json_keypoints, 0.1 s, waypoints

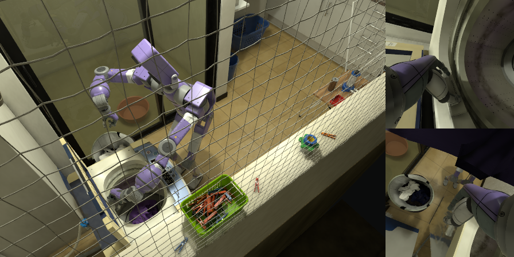R 397 -281 970, 51 -17 -84, -77 34 -54, 9, tips 15 30 124, 16 65 125, 7 43 74, -10 40 66. L 718 56 843, 60 -20 -77, 32 95 0, 43, tips 19 -8 124, 17 -87 126, 6 -44 74, -10 -40 66. Base. Camera 933 803 2300, -49 -38 -79, -59 81 -2
{"right": {"points": [336.2, -260.4, 1071.6, 408.6, -285.8, 978.2, 386.1, -275.8, 962.6], "thumb": [14.9, 29.7, 124.3], "index": [15.5, 64.6, 125.2], "middle": [6.6, 43.1, 73.7], "ring": [-10.0, 40.2, 65.9]}, "left": {"points": [646.1, 80.4, 935.5, 728.1, 85.8, 842.6, 708.3, 26.3, 842.9], "thumb": [19.1, -7.8, 124.5], "index": [17.3, -87.2, 125.7], "middle": [6.4, -43.7, 73.9], "ring": [-9.8, -40.5, 65.6]}, "base": [0.0, 0.0, 0.000]}

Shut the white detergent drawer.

{"right": {"points": [337.5, -261.6, 1070.4, 409.7, -286.6, 976.7, 387.2, -276.8, 961.2], "thumb": [15.1, 30.2, 124.4], "index": [15.4, 64.4, 125.2], "middle": [6.6, 43.2, 73.9], "ring": [-10.0, 39.9, 65.7]}, "left": {"points": [646.7, 81.2, 938.8, 730.6, 90.4, 846.7, 709.0, 24.0, 846.9], "thumb": [8.1, -1.8, 123.5], "index": [12.5, -90.3, 124.6], "middle": [6.4, -43.7, 74.1], "ring": [-9.8, -40.0, 65.1]}, "base": [0.0, 0.2, 0.000]}
